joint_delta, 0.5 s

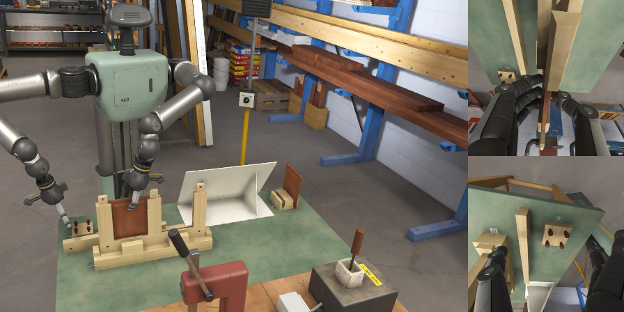R joints 89 98 -124 127 -54 -6 -65, 269 -381 132, 1 26 -96, -100 4 0, 126, tips 0 -75 145, 23 103 129, 0 74 146, -23 103 129. L joints 96 -10 -109 72 -56 20 -19, 482 -201 241, -12 -28 -95, 96 -29 -3, 11, tips 0 16 145, 23 -13 147, 0 -13 147, -23 -13 147. Torso joints 932. Base. Camera 1597 -647 1033, -70 57 -44, 60 79 7

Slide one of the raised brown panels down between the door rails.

R500500500501500500500500t500500500i500500500m500500500r500500500 L557523544530457531520515t500508500i500492500m500492500r500492500 B500500500
